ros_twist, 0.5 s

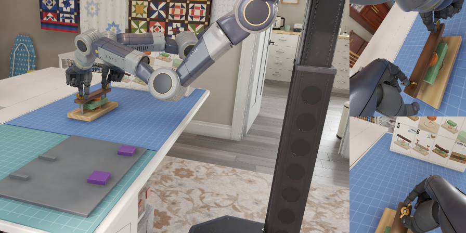R 660 -81 104, 38 -5 -93, -11 -99 1, 8, tips 9 31 124, 16 63 125, 7 43 72, -10 40 65, -21 39 58. L 649 110 106, 3 -2 -100, -76 65 -4, 23, tips 15 -20 125, 15 -74 125, 7 -43 74, -10 -40 66, -21 -39 59. Base. Camera 31 1125 435, 24 -91 -32, -96 -28 6

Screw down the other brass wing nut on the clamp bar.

right_twist: {linear: {x: 0.001, y: 0.003, z: -0.001}, angular: {x: 0.00, y: 0.30, z: 0.46}}
right_gripper: {position: 0.015}
right_thumb: {thumb_x: 0.000, thumb_y: -0.010, thumb_z: 0.000}
right_index: {index_x: 0.000, index_y: 0.009, index_z: 0.000}
right_middle: {middle_x: 0.000, middle_y: 0.000, middle_z: 0.003}
right_ring: {ring_x: 0.000, ring_y: -0.001, ring_z: 0.003}
right_little: {little_x: -0.001, little_y: 0.000, little_z: 0.002}
left_twist: {linear: {x: 0.000, y: 0.000, z: 0.000}, angular: {x: 0.00, y: 0.00, z: 0.00}}
left_gripper: {position: 0.030}
left_thumb: {thumb_x: 0.000, thumb_y: 0.000, thumb_z: 0.000}
left_index: {index_x: 0.000, index_y: 0.000, index_z: 0.000}
left_middle: {middle_x: 0.000, middle_y: 0.000, middle_z: 0.000}
left_ring: {ring_x: 0.000, ring_y: 0.000, ring_z: 0.000}
left_little: {little_x: 0.000, little_y: 0.000, little_z: 0.000}
cmd_vel: {linear: {x: 0.000, y: 0.000}, angular: {z: 0.000}}
